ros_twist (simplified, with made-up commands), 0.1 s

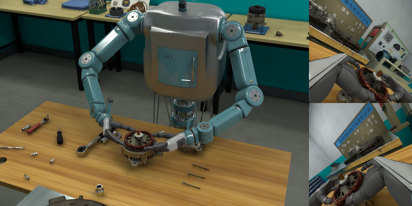R 571 -66 118, 4 98 -17, 100 -4 0, 59, tips 15 -4 124, 15 97 125, 7 44 75. L 570 42 118, 4 -98 -17, -100 -5 0, 58, tips 15 3 124, 15 -96 125, 7 -44 74. Base. Camera 1671 512 958, -81 -33 -48, -38 93 -1

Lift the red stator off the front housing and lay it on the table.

right_twist: {linear: {x: -0.010, y: 0.011, z: 0.002}, angular: {x: 0.00, y: 0.00, z: 0.00}}
right_gripper: {position: 0.058}
right_thumb: {thumb_x: 0.000, thumb_y: 0.000, thumb_z: 0.000}
right_index: {index_x: 0.000, index_y: 0.000, index_z: 0.000}
right_middle: {middle_x: 0.000, middle_y: 0.000, middle_z: 0.000}
left_twist: {linear: {x: 0.000, y: 0.000, z: 0.000}, angular: {x: 0.00, y: 0.00, z: 0.00}}
left_gripper: {position: 0.059}
left_thumb: {thumb_x: 0.000, thumb_y: 0.000, thumb_z: 0.000}
left_index: {index_x: 0.000, index_y: 0.000, index_z: 0.000}
left_middle: {middle_x: 0.000, middle_y: 0.000, middle_z: 0.000}
cmd_vel: {linear: {x: 0.000, y: 0.000}, angular: {z: 0.00}}
